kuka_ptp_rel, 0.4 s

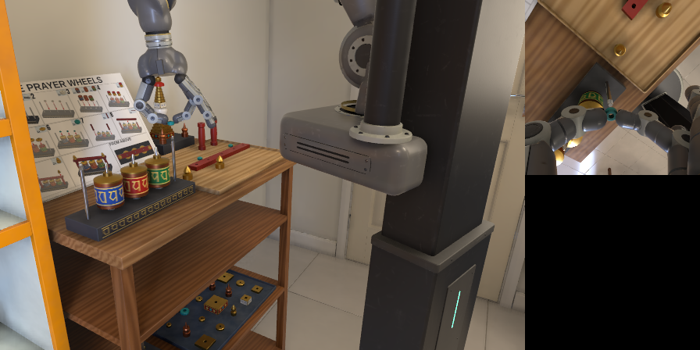R joints -14 23 16 111 -28 60 143, 489 206 184, -4 -8 -100, -53 -84 9, 9, tips 0 -19 158, 30 100 175, 0 14 160, -30 95 176. Torso joints 832. Base. Camera -381 669 396, 71 -62 -34, -65 -76 2

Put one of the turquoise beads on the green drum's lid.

PTP_REL {A1 -5.61, A2 2.52, A3 0.47, A4 -0.15, A5 0.16, A6 -2.80, A7 7.99}
GRIP(0.0)
